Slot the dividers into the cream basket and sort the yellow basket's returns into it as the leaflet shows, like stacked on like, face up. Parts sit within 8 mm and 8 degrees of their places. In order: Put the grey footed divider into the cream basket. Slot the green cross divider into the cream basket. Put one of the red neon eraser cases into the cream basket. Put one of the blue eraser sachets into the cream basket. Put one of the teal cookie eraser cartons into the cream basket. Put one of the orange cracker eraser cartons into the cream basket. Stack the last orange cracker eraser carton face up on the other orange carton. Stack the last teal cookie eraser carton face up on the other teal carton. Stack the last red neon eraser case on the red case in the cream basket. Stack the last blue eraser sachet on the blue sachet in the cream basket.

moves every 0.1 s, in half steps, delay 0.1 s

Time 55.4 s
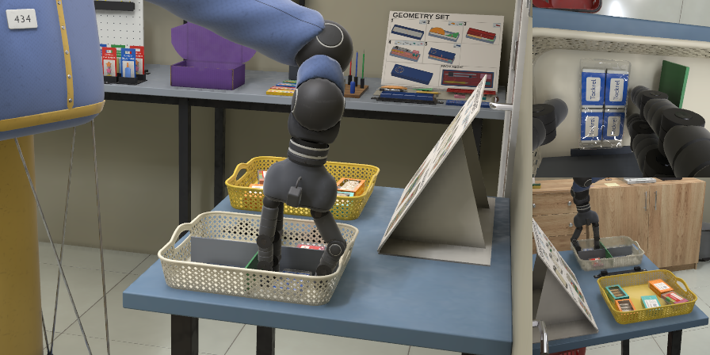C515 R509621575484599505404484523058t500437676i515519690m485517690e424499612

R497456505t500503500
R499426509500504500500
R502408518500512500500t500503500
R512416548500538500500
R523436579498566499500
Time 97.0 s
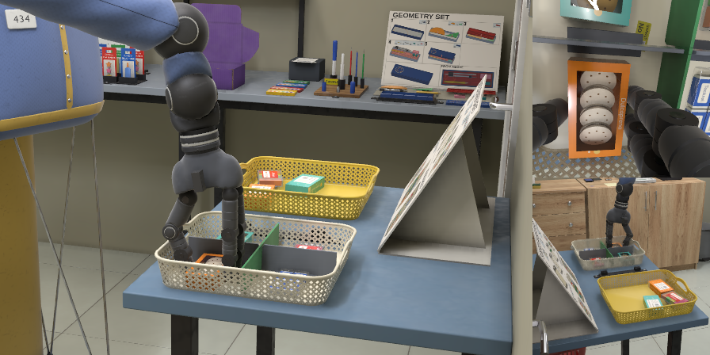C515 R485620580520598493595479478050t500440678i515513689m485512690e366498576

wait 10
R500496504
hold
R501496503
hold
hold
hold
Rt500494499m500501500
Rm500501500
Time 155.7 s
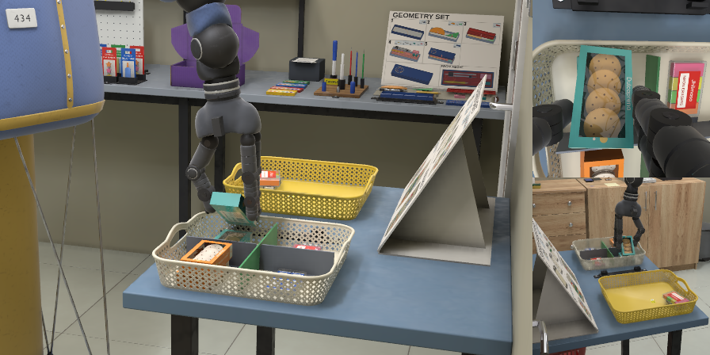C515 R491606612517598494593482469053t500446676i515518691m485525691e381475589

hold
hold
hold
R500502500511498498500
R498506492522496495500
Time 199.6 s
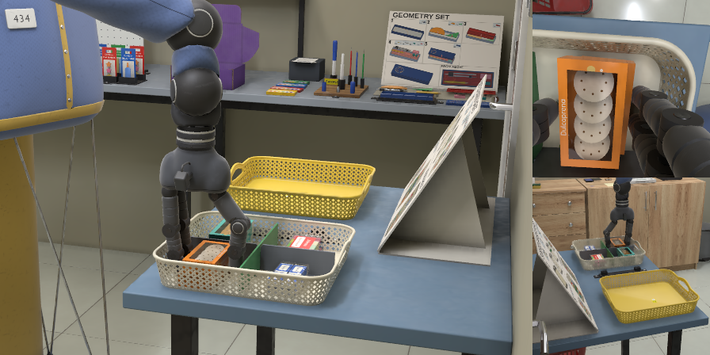C515 R475619583500600500403500526066t500430677i515519690m485518691e374489581

hold
hold
R502496501
R503496502
R503496502
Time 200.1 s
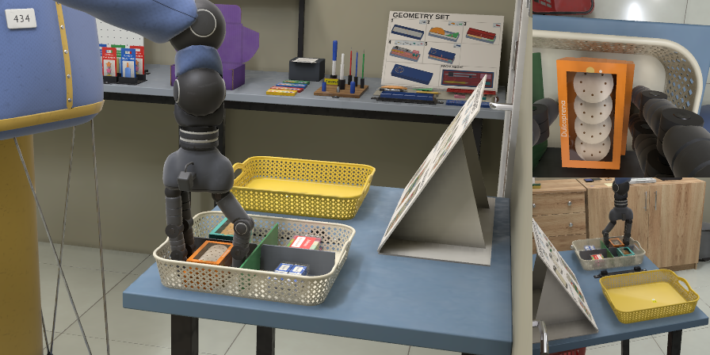C515 R475619583500600500403500526066t500430677i515519690m485518691e375489582

hold
hold
hold
R494498506
R488498507
R484496506
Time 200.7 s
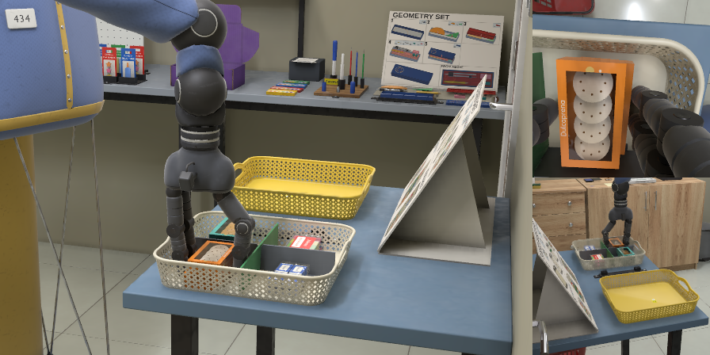C515 R475619583500600500403500526066t500430677i515519690m485518691e374489581

R486496507
R491496506
hold
hold
hold
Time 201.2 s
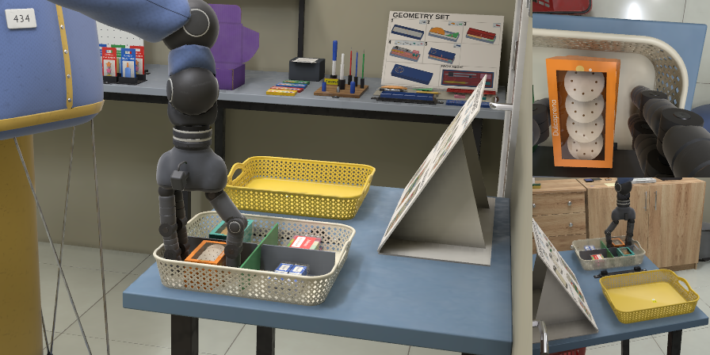C515 R473619584500600500403500526066t500430677i515519690m485518691e372489581

R504488500e507494504
R507476500
R506456502
R502442504
R499424502
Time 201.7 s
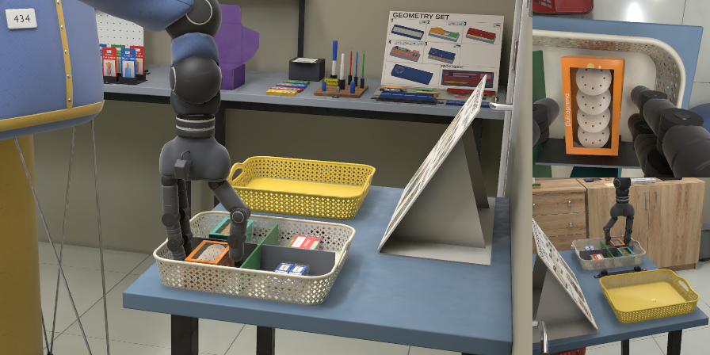C515 R474610583500600500403500526066t500430677i515519690m485518691e372484582

R493412503
R478404508e472454506
R461404513e455448504
R436408518e435452498
R421416523e422460495
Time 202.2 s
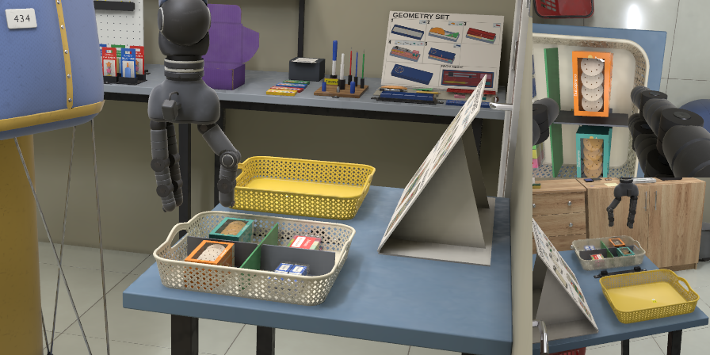C515 R466589585501600500403501525066t500430677i515519690m485518691e360471583

R418424523e421466494
R427432522
R444448516
R462466514
R483482508
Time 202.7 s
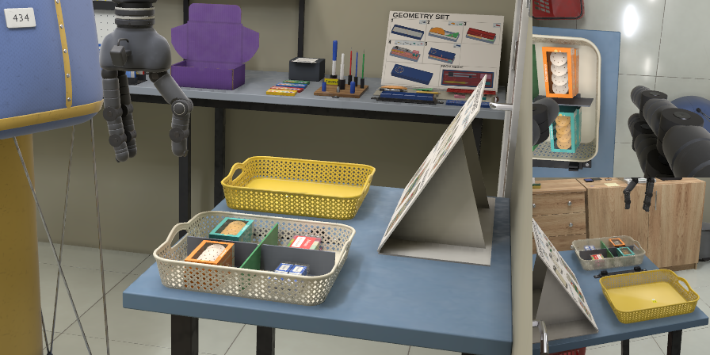C515 R448573590501600500403501525066t500430677i515519690m485518691e343464582

R495492504
hold
hold
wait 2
R500496504
R501496506
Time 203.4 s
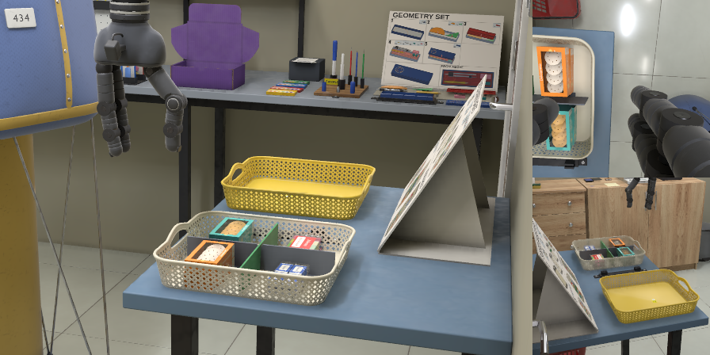C515 R448573590500600500403500525066t500430677i515519690m485518691e342464582

hold
R500498504
hold
hold
hold
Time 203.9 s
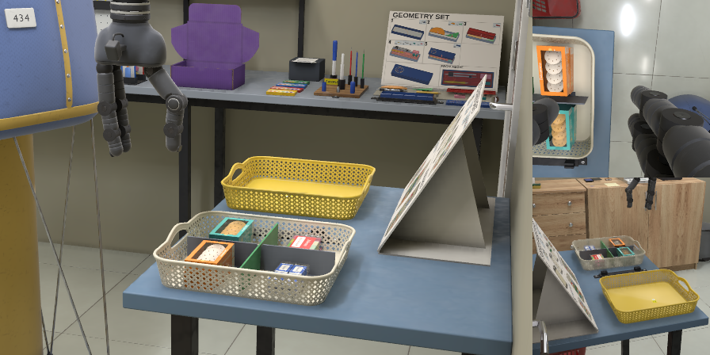C515 R448573590500600500403500525066t500430677i515519690m485518691e342464582

hold
hold
hold
hold
hold
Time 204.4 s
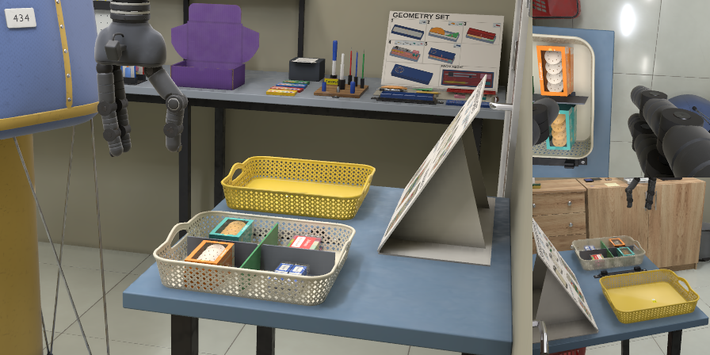C515 R448573590500600500403500525066t500430677i515519690m485518691e342464582

done
